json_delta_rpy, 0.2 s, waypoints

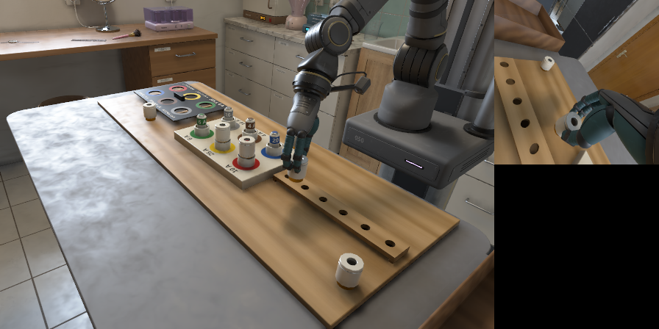R 531 60 102, -2 -1 -100, 93 37 -2, 26, tips 13 19 104, 20 59 105, 5 58 105. Base. Camera 938 408 408, -55 -66 -52, -78 62 4

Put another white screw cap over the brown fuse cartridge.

{"arm": {"position": {"x": -21.3, "y": -71.8, "z": 18.8}, "rotation": {"roll": 0.7, "pitch": -0.7, "yaw": 25.5}, "grip": 0.15, "thumb": {"thumb_x": 1.4, "thumb_y": 18.8, "thumb_z": -5.0}, "index": {"index_x": -1.4, "index_y": -9.7, "index_z": -2.2}, "middle": {"middle_x": -0.1, "middle_y": -8.8, "middle_z": -3.2}}, "base": {"forward": 0.1, "left": -0.1, "turn_left": 0.0}}
